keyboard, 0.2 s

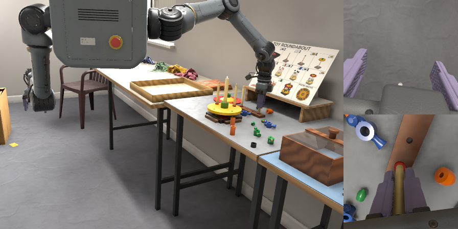R 472 440 1488, 0 100 0, 53 0 85, 15. L -734 546 1608, -13 97 20, 99 11 7, 94. Base. Camera 1300, 1 32 95, 100 -4 0

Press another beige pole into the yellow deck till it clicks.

R> x15
